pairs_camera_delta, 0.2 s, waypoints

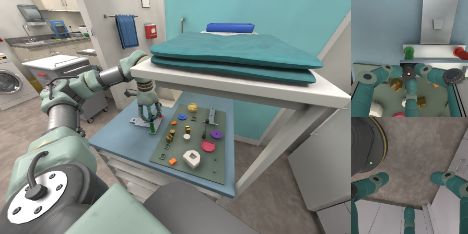R 483 425 150, 0 77 64, 81 38 -45, 70, tips 0 -43 147, 38 22 147, -37 21 147. L -118 1 567, 0 76 64, -31 -61 73, 17, tips 0 16 146, 12 -13 146, -15 -4 145. Base. Head 34 40. Camera 479, 0 -76 -65

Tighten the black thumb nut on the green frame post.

R: position x=+0 y=+0 z=+0 grip=-1 thumb thumb_x=+0 thumb_y=+0 thumb_z=+0 index index_x=-1 index_y=+0 index_z=-1 middle middle_x=+0 middle_y=+0 middle_z=+0 | L: position x=+0 y=+0 z=+0 rotation rx=+0.0 ry=-1.8 rz=-1.5 grip=-15 thumb thumb_x=+0 thumb_y=-16 thumb_z=-8 index index_x=-15 index_y=+24 index_z=-14 middle middle_x=+24 middle_y=+3 middle_z=-13 | base forward=+0 left=+0 turn_left=+0.0
